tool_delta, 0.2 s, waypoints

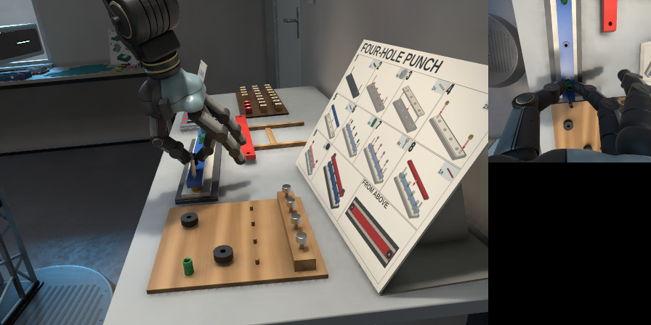R -123 270 680, 11 96 26, 99 -9 -6, 9, tips 0 -18 176, 30 95 176, 0 15 178, -30 95 176. Base. Camera 360, -3 40 91, 100 8 0

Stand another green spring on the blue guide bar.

R498499510500501500491t500505499i500500500m500492497r500500500 B500500500
